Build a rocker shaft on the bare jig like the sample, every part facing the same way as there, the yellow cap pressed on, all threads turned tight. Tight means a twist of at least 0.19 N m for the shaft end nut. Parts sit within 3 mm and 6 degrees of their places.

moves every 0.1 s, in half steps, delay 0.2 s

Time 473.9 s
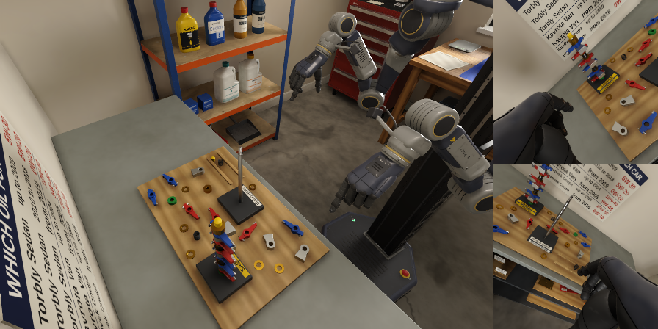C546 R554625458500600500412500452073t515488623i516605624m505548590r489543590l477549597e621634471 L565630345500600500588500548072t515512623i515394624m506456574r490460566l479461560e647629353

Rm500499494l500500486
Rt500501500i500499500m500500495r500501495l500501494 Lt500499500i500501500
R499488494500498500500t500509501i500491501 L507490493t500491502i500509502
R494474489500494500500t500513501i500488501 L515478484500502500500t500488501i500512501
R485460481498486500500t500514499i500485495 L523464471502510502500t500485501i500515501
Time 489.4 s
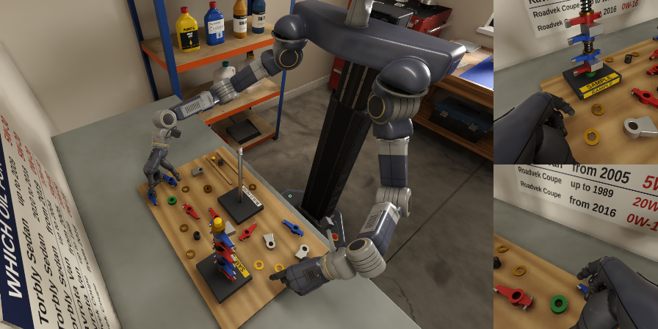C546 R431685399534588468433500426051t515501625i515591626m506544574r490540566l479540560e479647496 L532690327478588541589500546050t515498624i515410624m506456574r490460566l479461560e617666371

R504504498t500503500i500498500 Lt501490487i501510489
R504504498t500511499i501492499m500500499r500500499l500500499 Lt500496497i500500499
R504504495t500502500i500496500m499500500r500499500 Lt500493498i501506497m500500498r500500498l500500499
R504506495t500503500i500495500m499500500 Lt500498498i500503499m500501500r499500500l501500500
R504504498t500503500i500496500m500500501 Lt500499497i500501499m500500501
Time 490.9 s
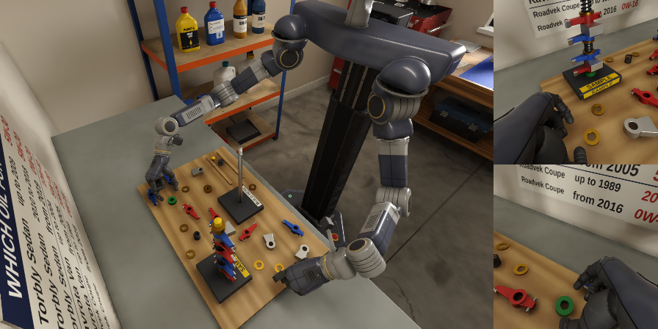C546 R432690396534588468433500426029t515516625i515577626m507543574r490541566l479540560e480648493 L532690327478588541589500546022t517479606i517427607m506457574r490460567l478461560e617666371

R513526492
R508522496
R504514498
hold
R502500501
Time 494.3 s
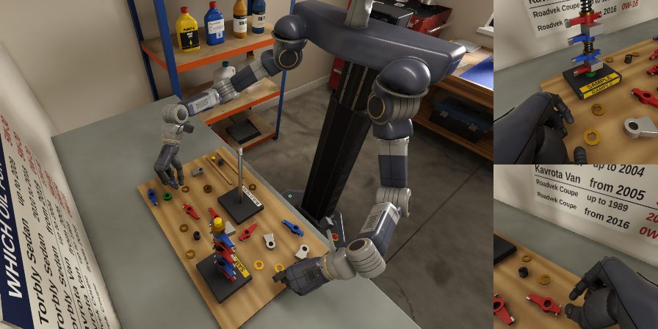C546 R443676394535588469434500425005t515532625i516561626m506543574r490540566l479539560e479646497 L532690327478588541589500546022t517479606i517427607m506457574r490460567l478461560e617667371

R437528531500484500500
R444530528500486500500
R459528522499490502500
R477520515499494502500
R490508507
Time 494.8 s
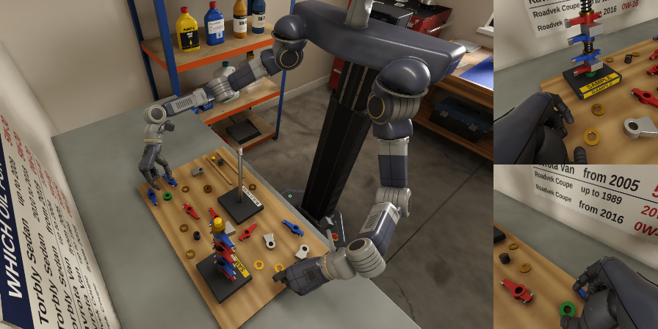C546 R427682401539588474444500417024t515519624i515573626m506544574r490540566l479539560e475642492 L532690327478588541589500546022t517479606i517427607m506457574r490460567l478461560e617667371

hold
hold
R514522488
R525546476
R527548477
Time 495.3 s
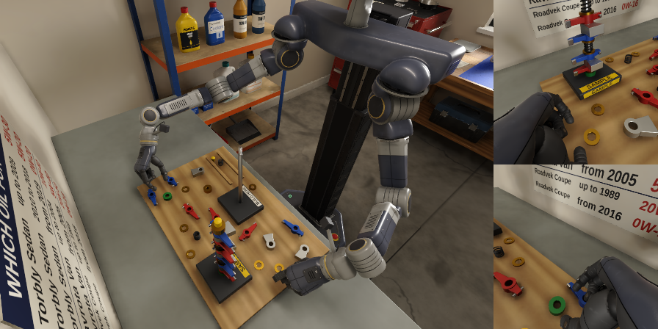C546 R423685403540588474446500416024t515519624i515573626m506544574r490540566l479539560e475641489 L532690327478588541589500546022t517479606i517427607m506457574r490460567l478461560e617667371

R520536487e507510490
R511524496e502502494
R506516499e502502494
R503508500
R502502501
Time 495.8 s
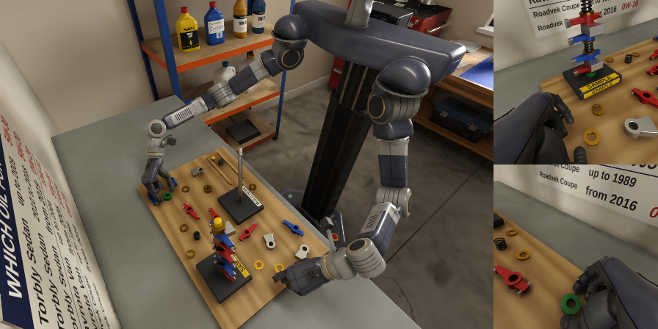C546 R428695399540588475446500416024t515519624i515573626m506544574r490540566l479539560e477644487 L532690327478588541589500546022t517479606i517427607m506457574r490460567l478461560e617666371

Rt500501500
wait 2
Rt500506500i500493500
hold
R502500501i500493500
Rt500505500i500493500
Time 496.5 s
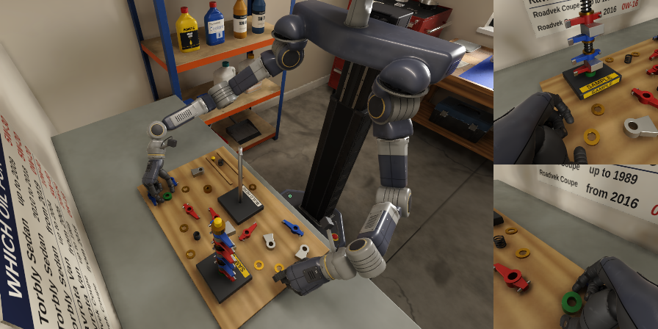C546 R428696399540588475446500416021t515521625i515570626m506543574r490540566l479539560e478645486 L532690327478588541589500546022t517479606i517427607m506457574r490460567l478461560e617667371

Rt500501500i500496499
Rt500505499i501492498m500500499r500500499l500500499
Rt500510497i501489496m500500497r500500497l500500498
Rt500513497i501488496l501500497
Rt500511497i501490497m500500497r500500497
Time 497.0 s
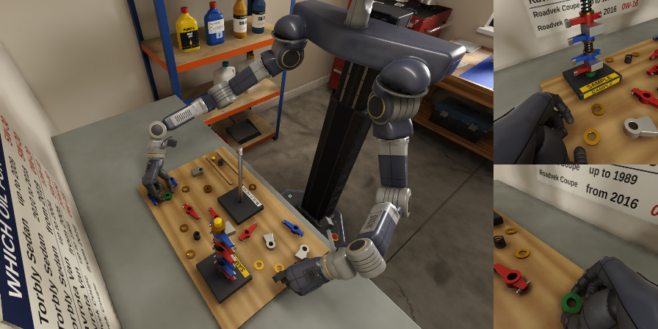C546 R428696398540588475446500416016t516524625i516565626m506544573r491540565l479539559e478645486 L532690327478588541589500546022t517479606i517427607m506457574r490460567l478461560e617667371

Rt500506499i501495499m500500497r499500497l501500497
Rt499505499m500500497
Rm500500497r500501497
Ri500495499m500500497l500501499
R502494501r500501499
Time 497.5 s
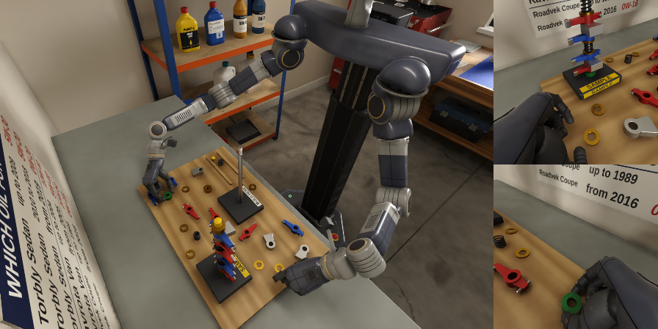C546 R428696398540588475446500416016t516524624i516565625m506544569r490540561l479539555e478645486 L532690327478588541589500546022t517479606i517427607m506457574r490460567l478461560e617667371

R502486501
R503474502
R507464500
R517454500
R530440500500502500500
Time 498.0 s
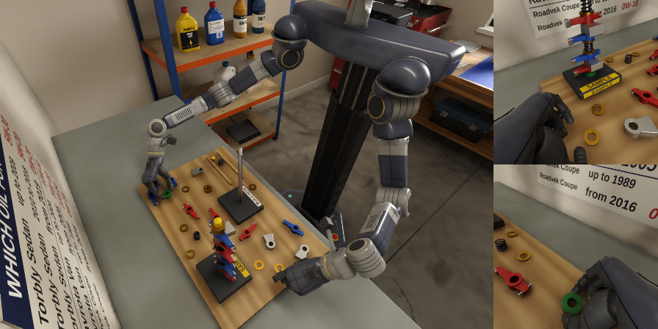C546 R429692398539588475446500416016t515524624i515566626m506544566r490541560l479540554e477644488 L532690327478588541589500546022t517479606i517427607m506457574r490460567l478461560e617667371

R545428496t500506499i501494499
R559420494500502500500t500507499i501493498r500501499l500501499e498494533
R569420494501502498500t500509499i501491498m500501499r500501498e498492533
R574420495501502498500t500510498i501490497m500501498l500501498e498492526
R575422496498502499500t501511497i502490497m500501498r499501498e497492520
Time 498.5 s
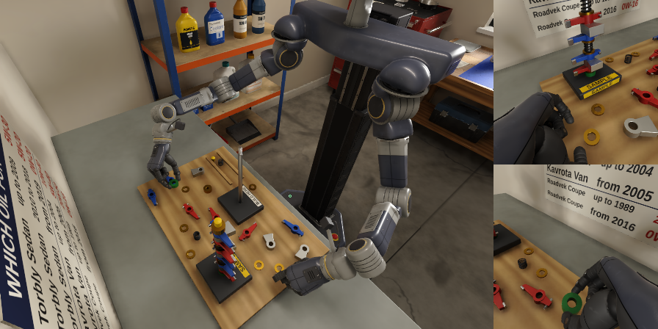C546 R440675397539589474445500417016t515524624i515565625m506544566r490542559l479541554e477644495 L532690327478588541589500546022t517479606i517427607m506457574r490460567l478461560e617667371

R575422496498504499500t501512497i502489497m500500498l500500498
R575420496m500500498r500501498
R574420495501502498500l500500499
R571418495501502498500
R568416496500502500500e477460488
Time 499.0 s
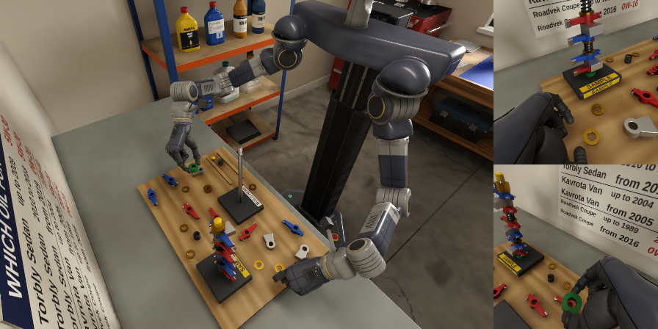C546 R462651396538588473442500419015t515524624i515565625m506545563r490543556l478541551e475640500 L532690327478588541589500546022t517479606i517427607m506457574r490460567l478461560e617667371

R566416494500502500500e475454484
R565414493498502499500e473450475
R563422492498502499500
R564438488501502498500
R557458487
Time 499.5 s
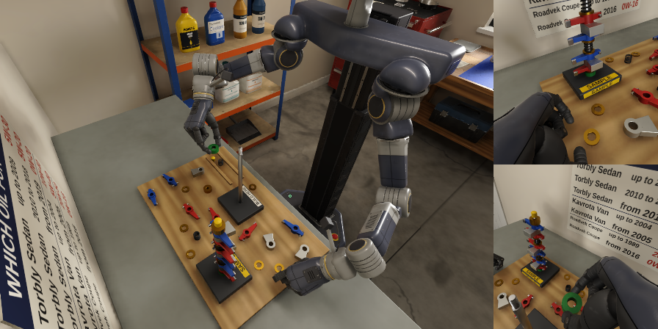C546 R478631394537588471440499420015t515524624i515565625m506545563r490543556l478541551e470631497 L532690327478588541589500546022t517479606i517427607m506457574r490460567l478461560e617667371

R548476488
R532488494t501510498i501491498
R514496498t500506499i500494499
Rt500505499i500495499m500500502r500499502l501500501
R500500503m500500503l501499502
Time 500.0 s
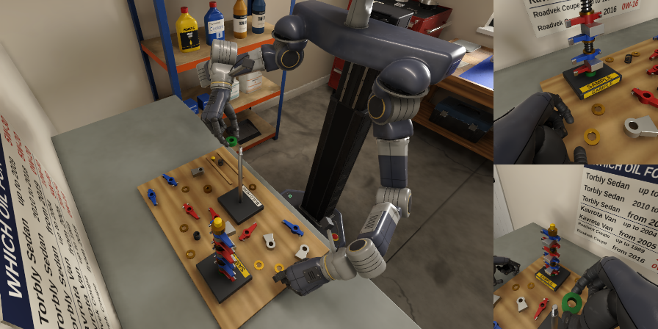C546 R490622391537588472439500420016t515524624i515566626m506545563r490543556l478541551e467623489 L532690327478588541589500546022t517479606i517427607m506457574r490460567l478461560e617667371

Rr500499502
Rm500500502r500500502l500500502
hold
R500500503
hold
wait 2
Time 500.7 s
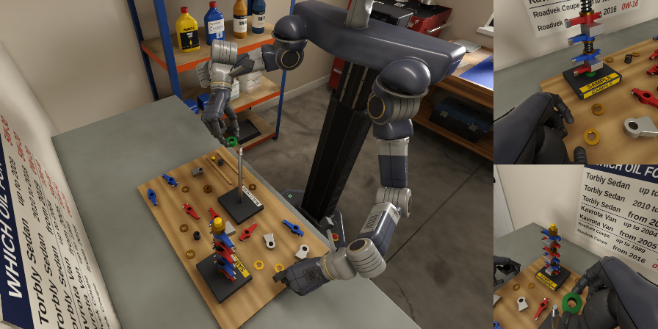C546 R490623391538588472439500420016t515524624i515566626m506544566r490542559l478541554e467623489 L532690327478588541589500546022t517479606i517427607m506457574r490460567l478461560e617667371

R517498497 L487520515
R530498493 L473542527
R532500491 L475546527
R525502493 L487536520
R516506499 L496524512
R506510502e501504506 L498514506
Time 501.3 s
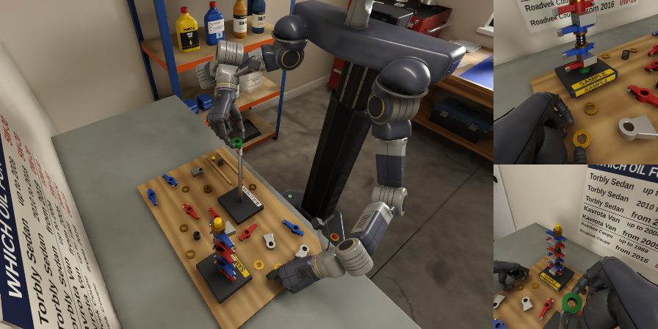C546 R495623390538588472439500420016t515524624i515566626m506544566r490542559l478541554e467623485 L527698331479588542589500546022t517479606i517427607m506457574r490460567l478461560e614669376

R500516503e503508510 L500508503
R500524503e504518511
R502528501e506522509
R502532501e507522510 Lt499500500
R500542503
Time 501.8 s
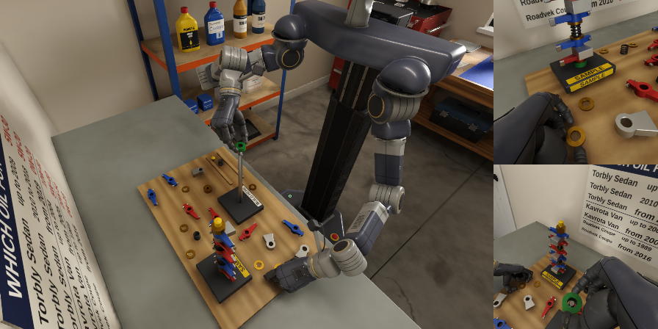C546 R496627390538588472439500420016t515524624i515566626m506544566r490542559l478541554e468625487 L527701332478588541589500546022t517479606i517427607m506457574r490460567l478461560e614670377

R500556503
R502574501
R502588501e527556527
R502596501e532556531 Li499500501
R500598503499502502500i501493498m500500501e539556531
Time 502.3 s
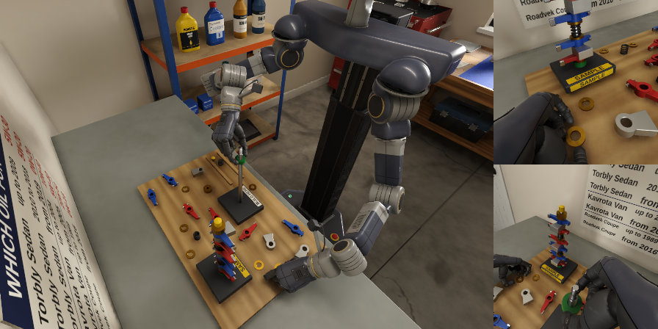C546 R496641390538588472440500420016t515524624i515566626m506544566r490542559l478541554e472635491 L527701332478588541589500546022t517479606i517427607m506457574r490460567l478461560e614670377

R500600503e543556529
R502600501t499507499i501492498e543552527
R502598501t500508498i502491498m500500499r500500499l500500499e541544523
R502590501t500509498i502490498m500501498r499500498l500500498e539536519 L502502501
R500576503t501511498i502489498m500500497r499501497e532528514
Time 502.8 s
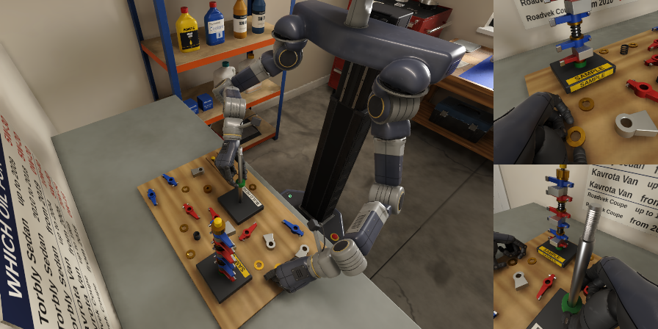C546 R496669390537588471439500421016t515524624i515566625m506544566r490542559l478541554e482650499 L527701332478588541589500546022t516479606i516427608m506457574r490460567l478461560e614670377

R500564503t501509498i501491497m500501498l500501498
R502548501t501508499i501492498
R502532501t500505499i500495498l501500500
R502514501m500499502r500499501l501499502
Rr500499502
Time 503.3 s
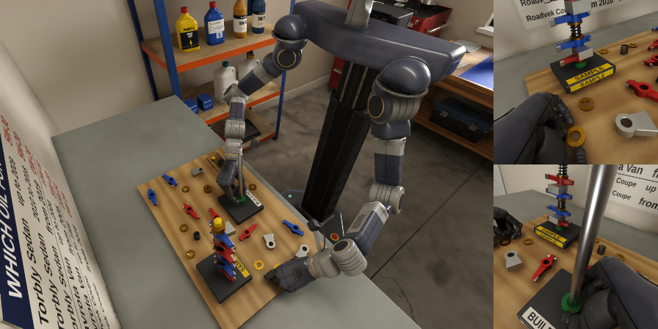C546 R496689390537588471439500421016t515524624i516566625m506545563r489543556l478542551e491658503 L527701332478588541589500546022t516479606i517427608m506457574r490460567l478461560e614670377

Rt500505499i501494499m500499502 Lt500501501
Ri501493499r500500501
Rt500504499i501494499 Lt501496500i501504500
Rt500501500i500498500 Lt501495500i501505500
Rt500499500i500501500 Li501505500
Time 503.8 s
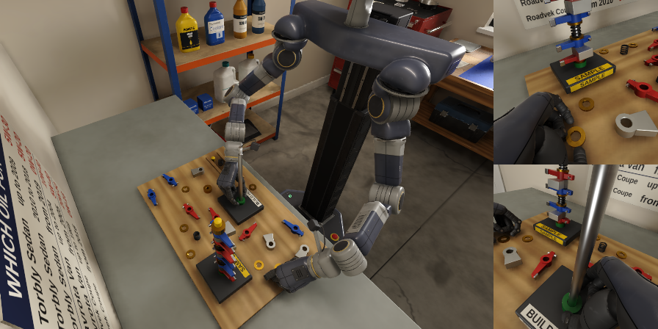C546 R496690390537588471439500421015t515525624i515566625m507544565r490542558l478541553e491658504 L527701332478588541589500546022t516479606i516427608m506457574r490460567l478461560e614670377

Rt500498500i500502500 Li500505500
Rt500497500i500504500 Li500505500
Rt500495500i500504500m500500499 Lt499498500i500505500
Rt500495500i500507500m500500503r500500502l500500502 Lt500497500i501505500
Rt500495500i500506499m500500506r500500503l500500503 Lt499500500i500501500
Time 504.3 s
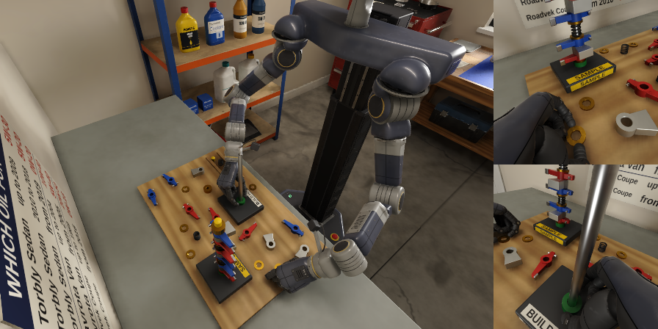C546 R496690390537588471439500421019t515522624i515569626m506544566r490542559l478541553e491658503 L527701332478588541589500546014t518475606i517435608m506457574r490460567l478461560e614670377

Ri500505499m500500506r500498506l500500503 Lt499498499i500502499m500500499r500500499l501500499
Rt500499500i500502500m500500505r500498504l501498503 Lt500495498i501504497m500500497r500500497l501500497
Rt499500500i500499500r500499503l501498503 L500500503i501505497
R502490501i500498501m500500502r500500502l501499503 L500494503t500494498i501506497m500500497r500500497l501500497
R499480502 L500488503i501507498m500500497r500500497l501500497
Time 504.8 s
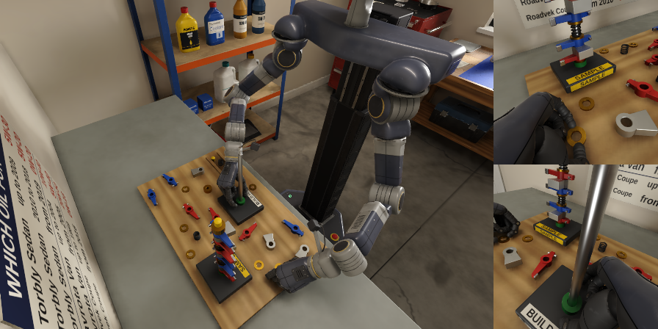C546 R496690390537588471439500421027t516517624i515576625m506544572r490540564l478540557e491658503 L527701332478588541589500546013t518474606i518435608m506457573r490460565l479461559e614670377

R490476507t500502500 L502482501t500497498i501505498m500500497r500500497
R478474513500502500500 L502478501t499499499i500504499m500500497r500500497l500500498
R455470514500504500500 L499470504m500500497r500499498l500499499
R433472513500506500500e471470509 L496460509m500499499
R412478507500510500500e469468505 L491446518r500498500l500499500
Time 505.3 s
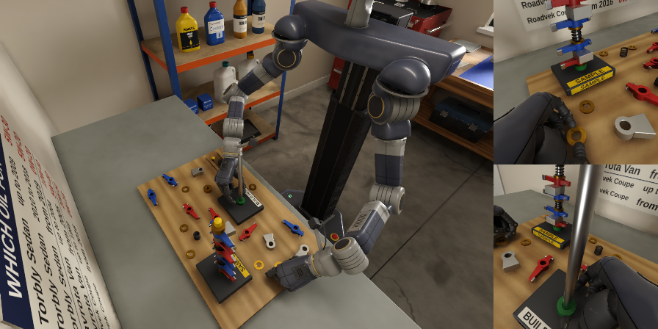C546 R493685391537588471438500421025t515519624i515574626m507544574r490540566l479539560e488655505 L527697332478588541589500546013t518473607i517435608m506456568r490460560l479461554e614669376

R402486502500512500500e471470496 L486436532500502500500
R398494497500512500500e474474488 L478426546500504500500
R398502494499512502500e477478483 L471420556t500498498i501504498
R405508494499510502500e481480481 L469420562500504500500t500497498i501505498r500500499
R417512498500508500500e484484481 L468424566t500496498m500500498r500500498l500500499
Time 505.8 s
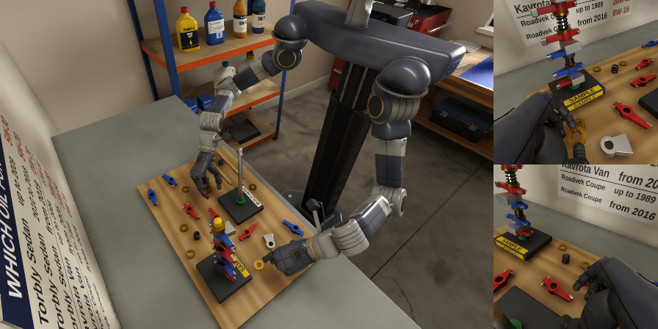C546 R470681391535588468432500427025t515519624i515574626m507544574r490540566l479539560e482649504 L523683339479589541589500545013t517474607i517435608m506456567r490458560l479459554e614668373

R436512500500506500500e489490482 L467424565502504501500i501506497l500499498
R454510501499504502500e492494487 L465422564502504501500t500496498i501507497m500500497r499499498
R476504502 L466420562t500495498r499499498l500499498
R494500501 L468420561500504500500m500499498e456458445
L469418559e449450445
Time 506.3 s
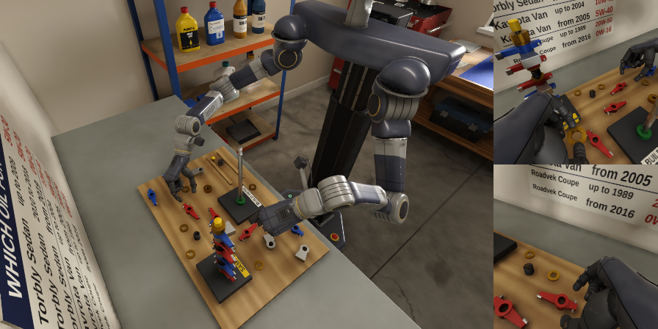C546 R449684390532588466427500432025t515519624i515574626m507544574r490540566l479539560e478645500 L514661355480589542591500542013t518473607i518435608m506456565r490458558l478459553e608663363

L468416556502504501500e441444449
L465416554
L466418552500502500500
L468430553500502500500t500496497i501506497r500499499
L471448553t500498498i501504498
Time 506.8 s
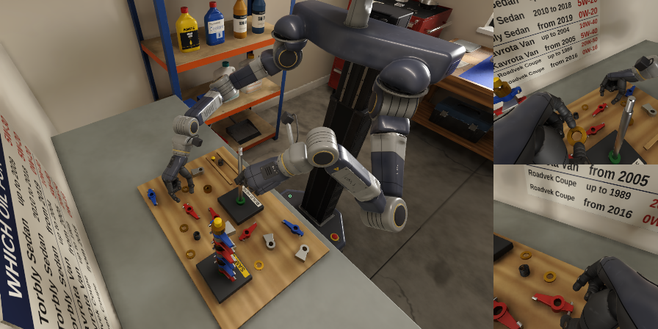C546 R448684390532588465427500432025t515519624i515574626m507544574r490540566l479539560e478645499 L503637372481589543592500540013t518473607i517435608m506455563r490458557l478458551e589645347

L477470545502502501500m500501502r500500501l501501501
L484484535m500501503r500501503l501501502
L493494520t499499499m500501503l501501503
Lm500501502r500501502
hold
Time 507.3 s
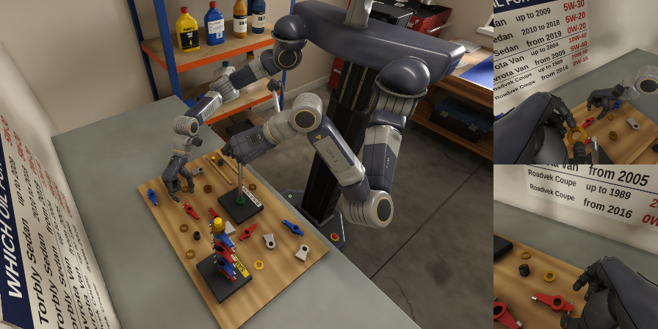C546 R448684390532588465427500432025t515519624i515574626m507544574r490540566l479539560e478645500 L496627384482588543592500538013t518473607i518435608m506456565r490458558l479459553e578638346

hold
L502498501
hold
L503498512
L505500524
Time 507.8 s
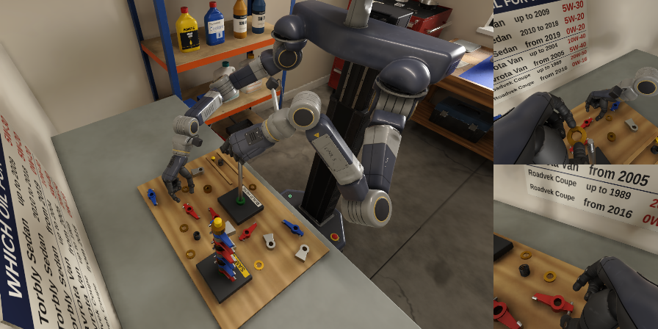C546 R448684390532588465427500432025t515519624i515574626m507544574r490540566l479539560e478645500 L496627384482588543592500538013t518473607i518435608m506456567r490459560l479459554e578638346

L507500525
L507502520e498496499
L504506511
L502510504
L502518501
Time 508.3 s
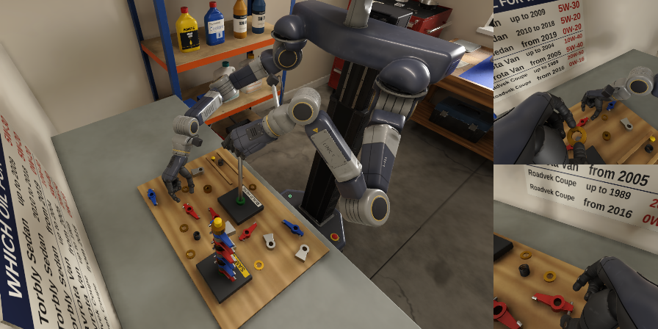C546 R448684390532588465427500432025t515519624i515574626m507544574r490540566l479539560e478645500 L497628389482588543592500538013t518473607i518435608m506456567r490459560l479459554e577638346

L503524502
L504524501
L503522500
L502516501
L502510501
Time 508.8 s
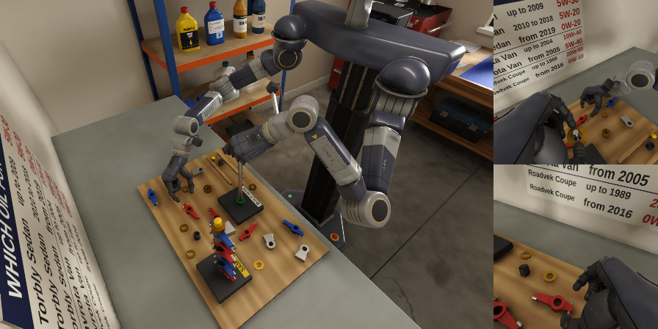C546 R448684390532588465427500432025t515519624i515574626m507544574r490540566l479539560e478645499 L497633389482588543592500538013t518473607i518435608m506456567r490459560l479459554e579642348

hold
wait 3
L502500501
L503502500
L503504500
L502504501
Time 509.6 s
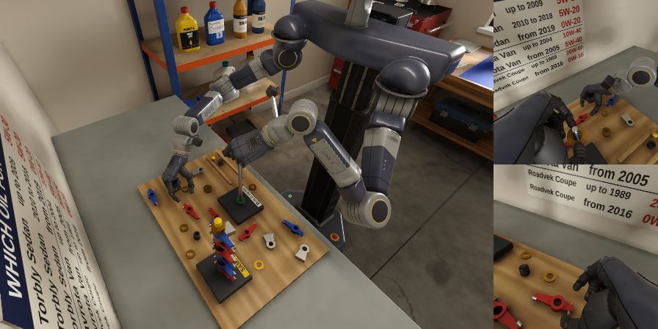C546 R448684390532588465427500432025t515519624i515574626m507544574r490540566l479539560e478645499 L497635389482588543592500538013t518473607i518435608m506456567r490459560l479459554e580644349

L502504501
L502504501
hold
hold
hold
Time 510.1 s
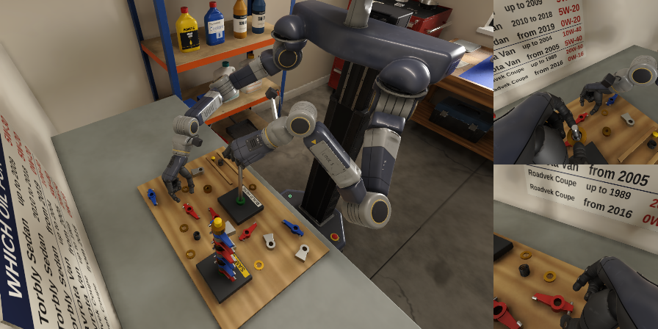C546 R448684390532588465427500432025t515519624i515574626m507544574r490540566l479539560e478645499 L497636389482588543592500538013t518473607i518435608m506456567r490459560l479459554e581645349

hold
R509522482 L503514500t500498498i500503499m500500501r500500501
R513544465 L503530500
R515548469 L503550500
R513536482 L502564501e533538522
R510526493 L502580501
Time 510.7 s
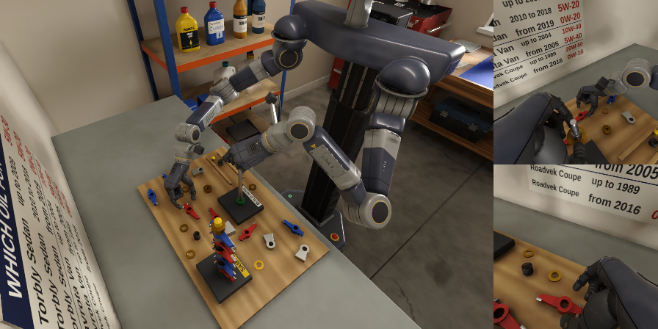C546 R450691385532588466427500432025t515519624i515574626m507544574r490540566l479539560e479646496 L497641389482588543592500538013t518473607i517435608m506456568r490459560l479459554e583648351

R506516499 L502592501
R502508501 L502598501
L502598501e546546552
R503500500 L502598501e544538552
L502594501i501504498e538534553
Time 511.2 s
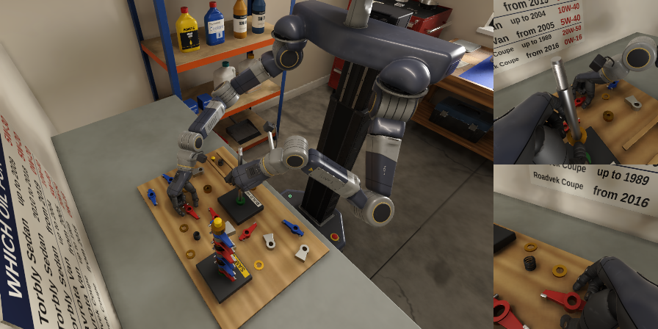C546 R451696383532588465427500432025t515519624i515574626m507544574r490540566l479539560e480649493 L497665389482588544592500538013t518473606i517435608m506456568r490458560l479459554e594661362

L502584501t500498499i501505498m500500499r500500499e530526547
L502570501t500497499r500500498l500500499
L503550500t500498499
L503534500i501504499
L502518501r500500501
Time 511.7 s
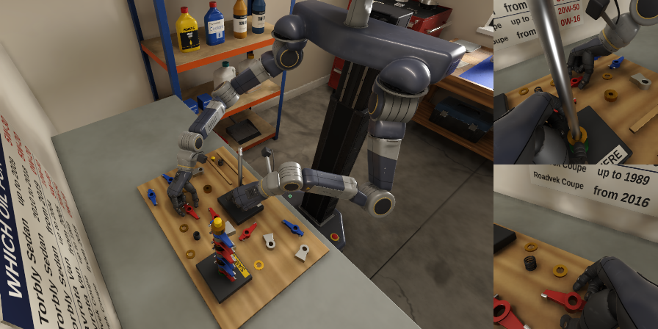C546 R451696383532588465427500432025t515519624i515574626m507544574r490540566l479539560e481649493 L497689389482588544592500538012t518473607i518435608m506456567r490459559l478459554e605670377

Li500504498m500500501l501500501
hold
hold
Rt500504500i500494499 Lt500499499i501502499
Lt500500499i500500501m500500499l500500499
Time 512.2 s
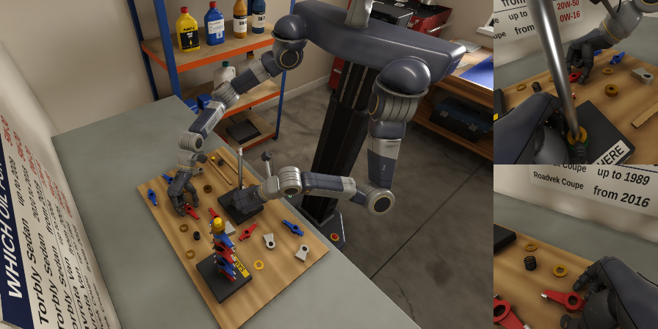C546 R451696383532588465427500432025t515519624i515574626m507544574r490540566l479539560e481649493 L497692389482588543592500538012t518473607i517435608m506456568r490459560l479459554e605671378

Rt500504500i500494500 Lt500502500i500498500
Rt500503500i500496500 Lt500503500i500497500
R502498501t500503500i500496500 Lt499504501i499495500m500500501l500500501
Rt500503500i500495500 Lt499505500i499493500m500500504r500500502
Rt500504500 Lm500500505r500501504l500500503
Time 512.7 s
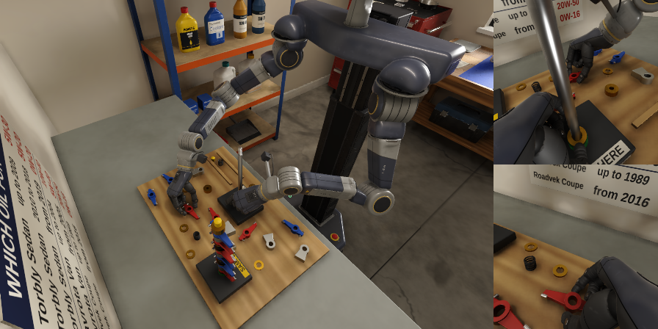C546 R451696383532588465427500432016t515524624i515567625m507544574r490540566l479539560e481649493 L497692389482588543592500538016t518475607i518433608m506456567r490459560l479460554e605671378

Rt500504500i499500500 Lt499502499i500497499m500500505r500501505l500500503
Rt500503499i500497499 Lr500501503l500500502
Rt500507498i501492497m500500498r500500497l500500498 Lm500500502r500500502l500500502
Rt501508498i502489497m500500497l501500497
Rt501509498m500500497r500500497 Lm500500501r500500501
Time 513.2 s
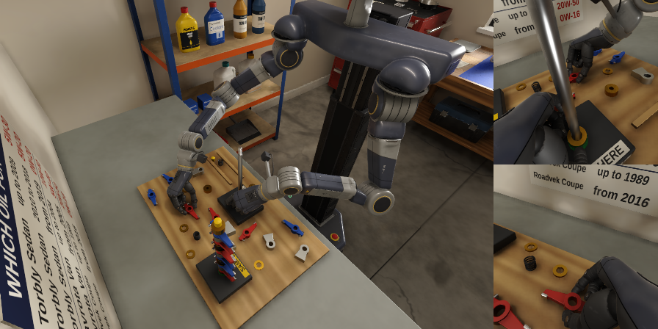C546 R451696383532588465427500432013t515526624i515564625m507544573r490540565l479539559e481649493 L497692389482588543592500538023t517480606i517427608m506457573r490460565l478460557e605671378

R502492501t500510498m500500497r500500497l501501497 L503494500l501501501
R502484501m500500497r500500497 L503484500
R502474501m500500497r500500497l500500498 L505478496
R506466502t501510497i501490497m500500497r500500497l500500498e488484503 L510478487
R515452503m500500497l500500498 L517478470500502500500l500500501
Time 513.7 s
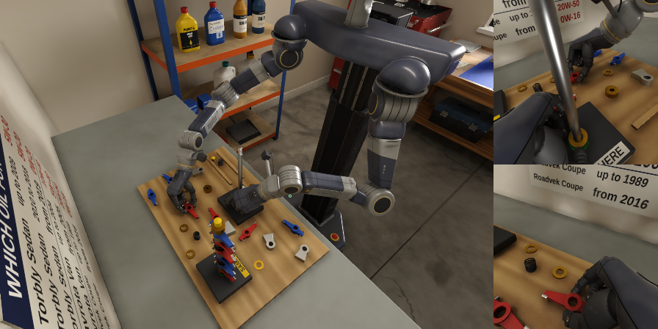C546 R451694383532588465427500432012t515527624i516563625m507544569r490540561l479540555e480648493 L497690389482588543592500538023t517480606i517427608m506457574r490460566l479461559e605671377

R525438506500502500500m500500497r500501497l500501498 L524476453500504500500
R538424509 L535476439500508500500e520484470
R550414510500504500500t502510498m500500497l500501499 L544480428500510500500e527482467
R555410513 L549486420500510500500e529482471
R558408516501504498500m500501498r500501499l500501499 L552490419500510500500e529482474
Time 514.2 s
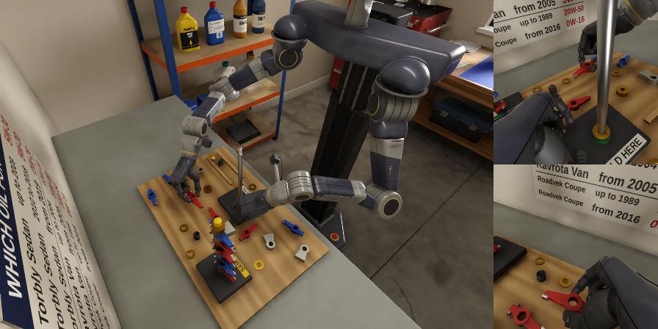C546 R459676385531588465425499433012t515527624i515563625m507544564r490541557l478541552e477644498 L504683375484588544594500534023t517480606i517427608m506457574r490460566l479461560e610668371

R557406517501504498500 L552494419500512500500
R553406516500504500500e480466497 L552498416500512500500
R549406514500504500500t500510498r499501499e476458492 L550502422500510500500
R546404514e474452485 L546506432498508499500
R541400515500504500500e473446480 L536506445498506499500
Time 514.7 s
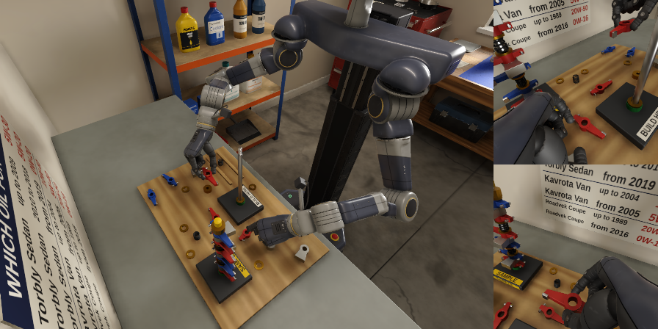C546 R472653389529588463423499437012t516527624i515563625m507545562r490542556l478542551e474638499 L517682355488588545597500525023t517480606i517427608m506457574r490460566l479461560e616664366

R538398513e473440475 L527506457
R538406509501502498500e476440472 L517504473500502500500
R542422504501502498500
R543444499 L503500500
R541468498 L500500503
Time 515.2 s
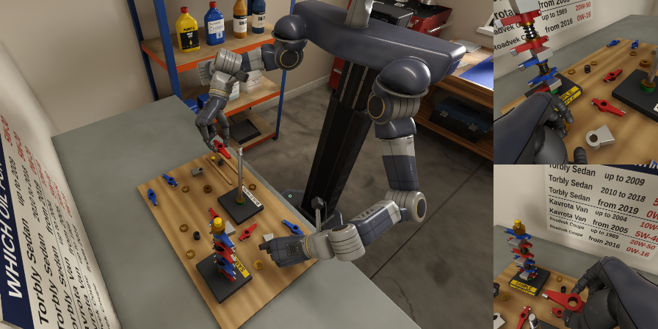C546 R484626392528588463420500439012t515527624i515563625m507545562r489543556l478542551e466620491 L525684343490588546598500521023t517480606i517427608m506457574r490460566l479461560e619660363

R531484498498500499500
hold
hold
hold
hold
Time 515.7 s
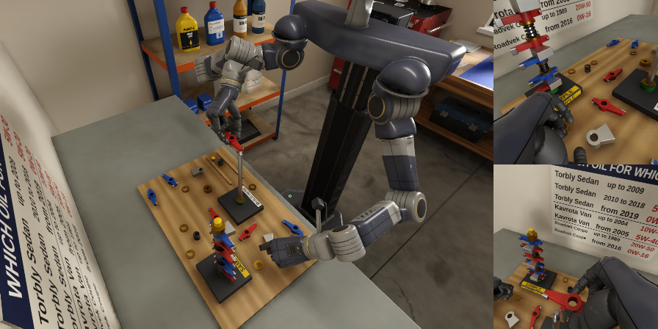C546 R490621391528588462420500440012t515527624i515563625m507545562r489543556l478542551e466617487 L525684343490588546598500521023t517480606i517427608m506457574r490460566l479461560e619660363

R502500501
Lt500501504i499497506
Lt502510513i498487514
Lt500521517i498476516
Lt499528512i500474509
Lt499522504
